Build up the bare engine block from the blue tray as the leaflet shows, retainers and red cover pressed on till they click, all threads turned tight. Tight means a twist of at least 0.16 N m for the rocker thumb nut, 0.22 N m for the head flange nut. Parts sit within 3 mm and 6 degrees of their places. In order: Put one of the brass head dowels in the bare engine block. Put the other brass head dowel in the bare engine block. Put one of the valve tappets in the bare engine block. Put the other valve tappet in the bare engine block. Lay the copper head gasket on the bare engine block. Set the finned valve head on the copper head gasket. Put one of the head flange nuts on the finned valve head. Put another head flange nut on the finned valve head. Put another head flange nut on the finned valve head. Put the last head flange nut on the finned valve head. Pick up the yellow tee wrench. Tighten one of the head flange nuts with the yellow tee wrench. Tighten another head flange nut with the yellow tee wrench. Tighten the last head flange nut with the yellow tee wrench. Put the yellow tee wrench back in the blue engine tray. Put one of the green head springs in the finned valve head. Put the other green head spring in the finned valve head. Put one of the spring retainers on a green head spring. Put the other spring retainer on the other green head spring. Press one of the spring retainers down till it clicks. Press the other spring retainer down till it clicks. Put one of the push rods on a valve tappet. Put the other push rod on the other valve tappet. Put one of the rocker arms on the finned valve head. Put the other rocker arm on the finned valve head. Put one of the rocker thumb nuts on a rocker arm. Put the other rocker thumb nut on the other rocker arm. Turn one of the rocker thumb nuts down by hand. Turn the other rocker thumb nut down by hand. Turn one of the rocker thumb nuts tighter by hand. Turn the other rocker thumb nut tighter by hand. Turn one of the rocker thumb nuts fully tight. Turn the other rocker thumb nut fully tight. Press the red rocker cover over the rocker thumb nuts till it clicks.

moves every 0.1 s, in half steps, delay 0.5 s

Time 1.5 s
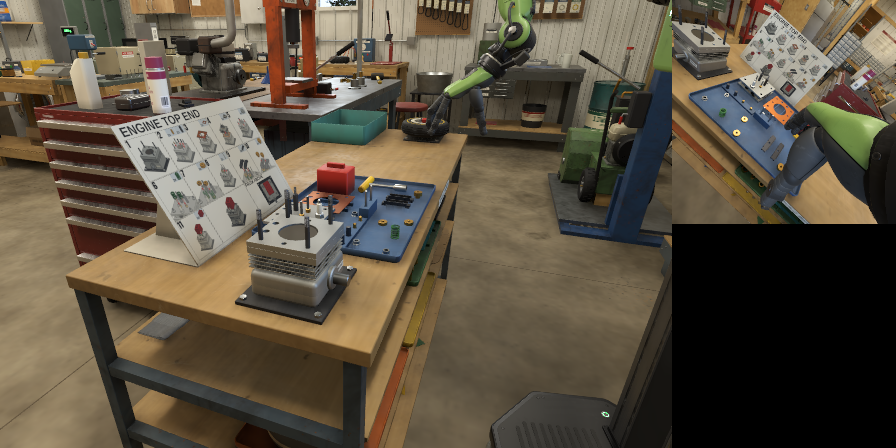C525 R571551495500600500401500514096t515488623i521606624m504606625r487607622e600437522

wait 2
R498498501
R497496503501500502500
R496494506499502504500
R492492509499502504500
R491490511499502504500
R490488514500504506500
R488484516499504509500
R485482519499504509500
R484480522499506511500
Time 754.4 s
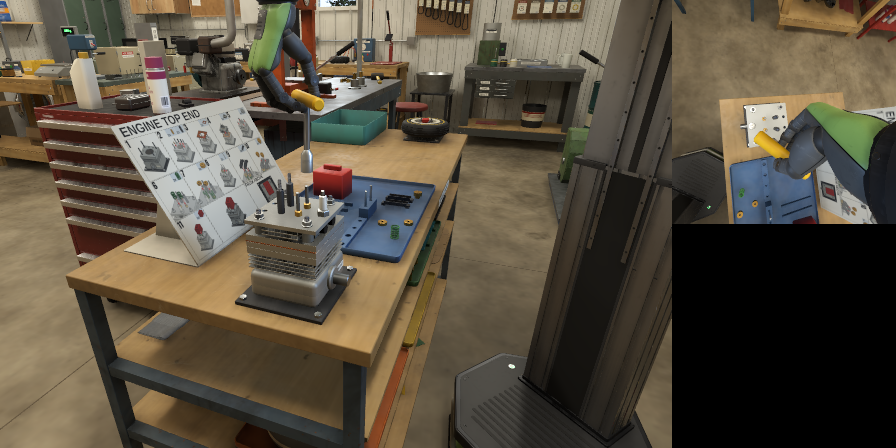C525 R489525420552580530430560462014t515532624i521562625m504561625r487560621e542476453

hold
hold
R499508498501496497500t499518494r501499500
R497516497501494497500
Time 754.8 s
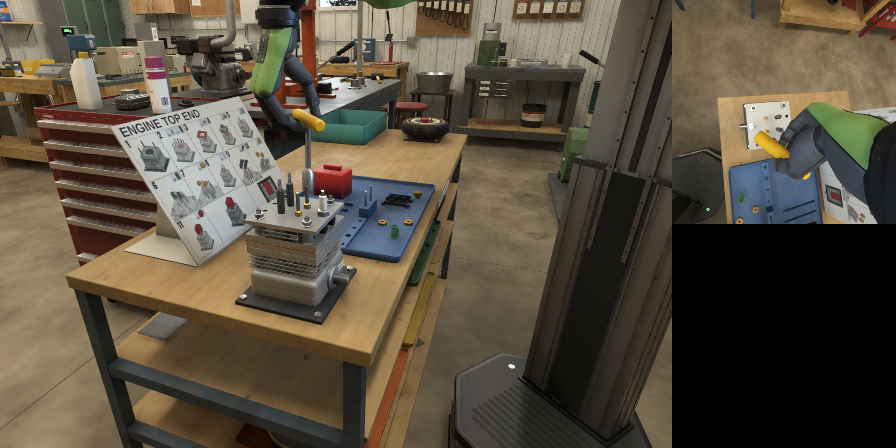C525 R489531419552580530430560462014t515532624i521562625m504561625r487560621e542476453

R499518496
R502518499500498500500
R503514501
R501508502499500503500
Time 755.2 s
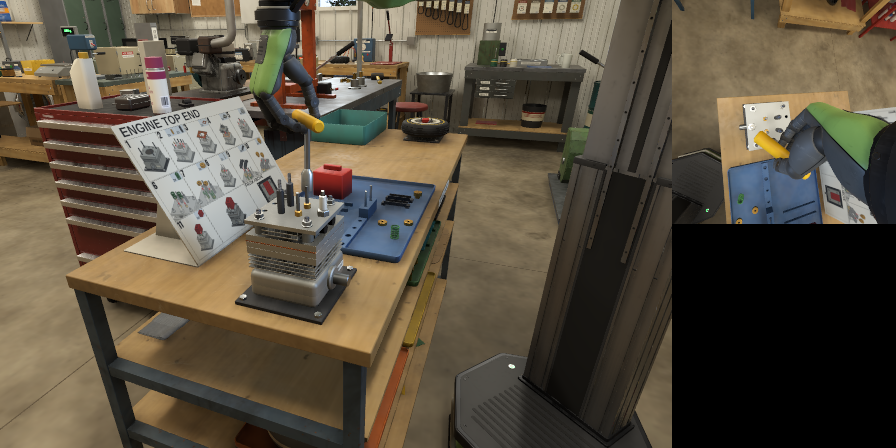C525 R489531419552580530430560462014t515532624i521562625m504561625r487560621e542476453

R500506500499500503500
R500506500
hold
hold
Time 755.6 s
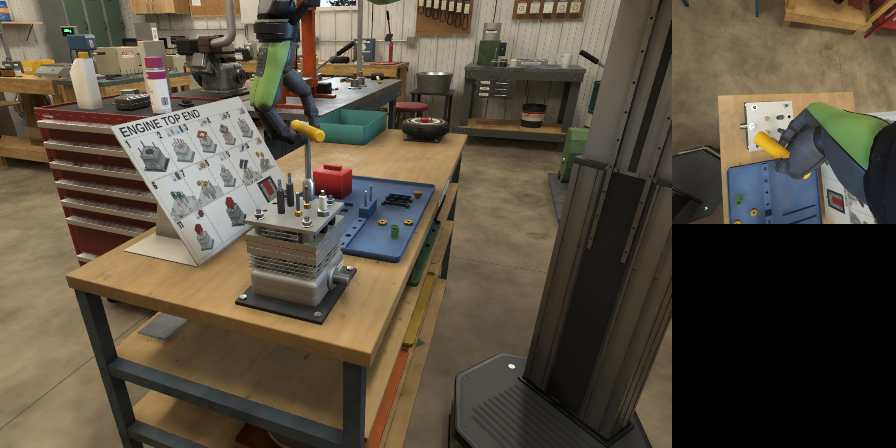C525 R489535419552579532432561460014t515532624i521561625m504561625r488561621e541471451

hold
hold
hold
R502504499
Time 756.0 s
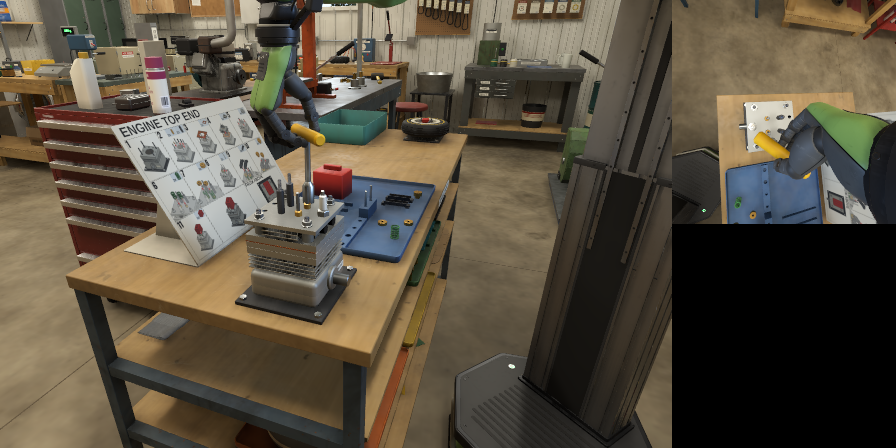C525 R489536419551580532431560459014t515532624i521561625m504561625r488561621e541472452

hold
Rt501518494i499490496m500495498r500498499
R500504500
hold
Rt501520493i500489496
Rt502522492i500488496m501494498
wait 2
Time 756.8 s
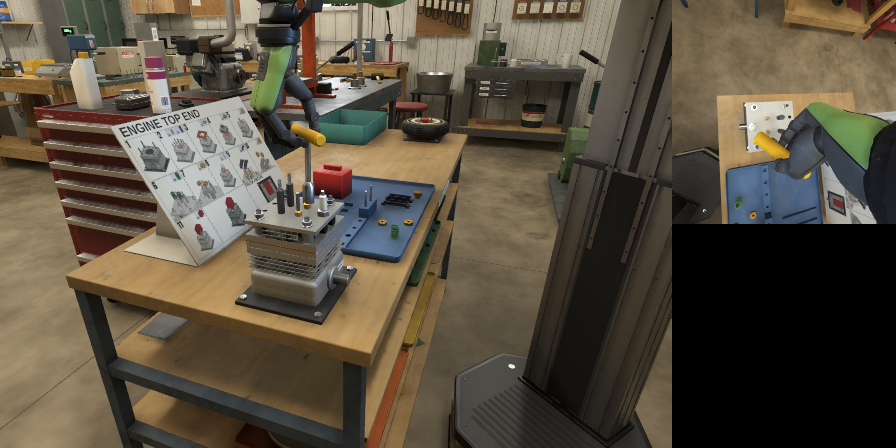C525 R489537419551580531431560460014t515532624i521561625m504561625r488561621e541472452

R501502502t501511497i500494498m500497499r500499500
R503500501t499500500i500499500m499500500r500499500
Rt500498500i500501500m500501500r500502500
Rt500498500i500503500m500503500r500503500
Rt500497500i500504500m500504500r500505500
Rt500493500i500508500m500508500r500509500
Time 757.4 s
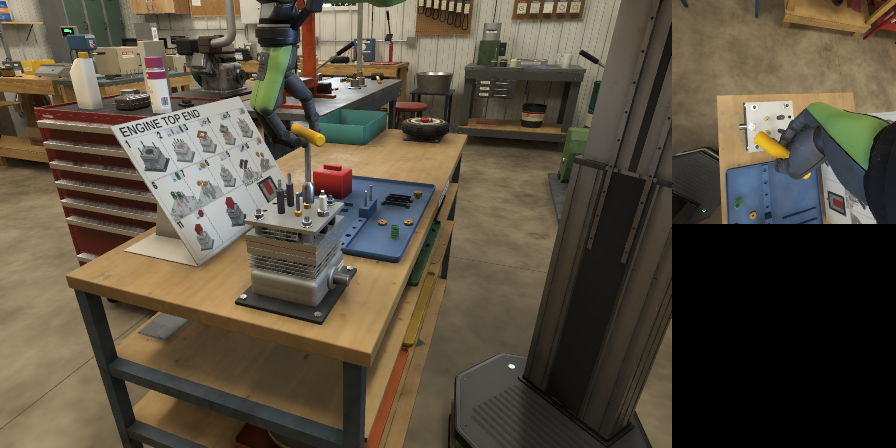C525 R489537419551580532431560459014t515532624i521561625m505561625r488561621e541472452

R499498498499500503500t500492500i500509500m500509500r500510500
R497498499496500508500
R499498498495500510500
R503498501494502513500
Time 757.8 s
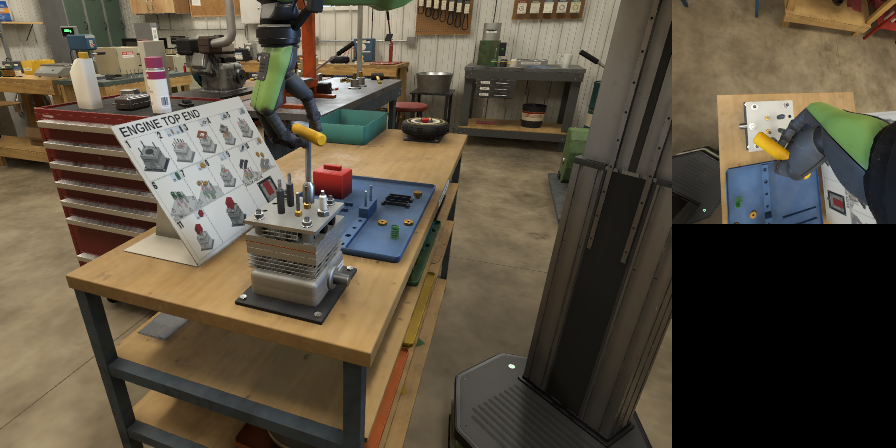C525 R489537419552580532431560460019t515529624i521563625m504563625r488562621e542473452

R503498501492504515500
R503498503489504518500
R504496501488504523500
R506496500486504523500
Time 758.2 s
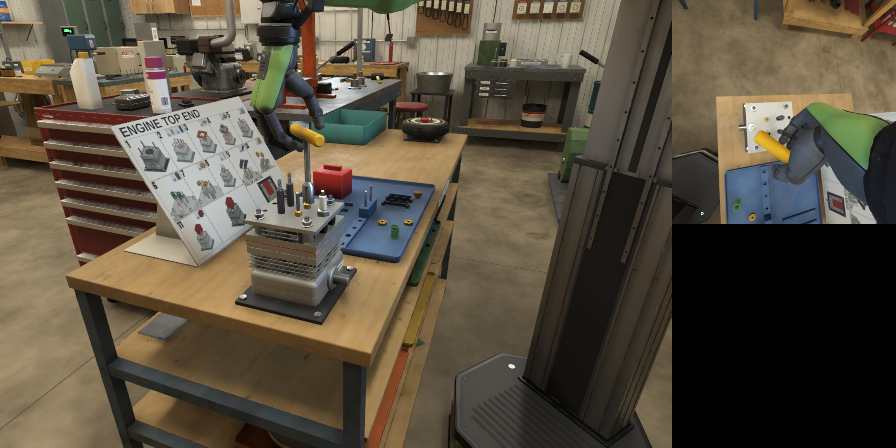C525 R489536419549581531430558459036t515522624i521572625m504572625r488573621e543477453

R506496500485502524500
R506498500485502524500
R506500498485500524500
R506498498487500525500
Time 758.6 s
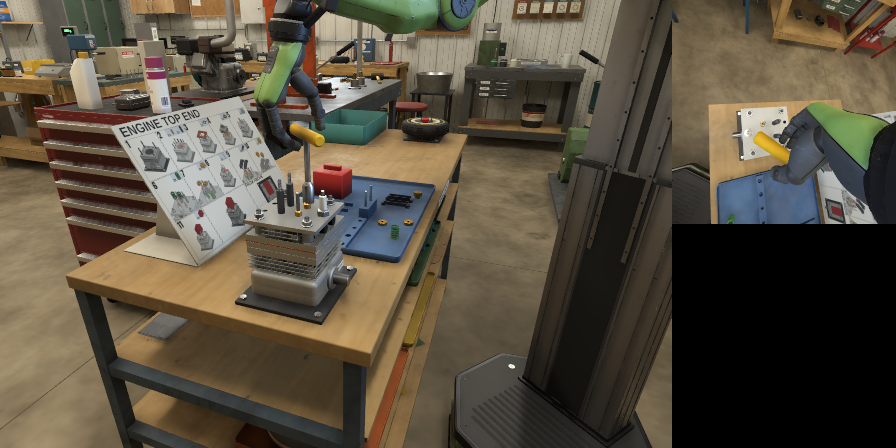C525 R488536419540588524423547457037t515521624i521573625m504573625r488574621e549489456

R506500500487498525500
R506500500487498525500
R506500498487498525500
R506500498485500526500
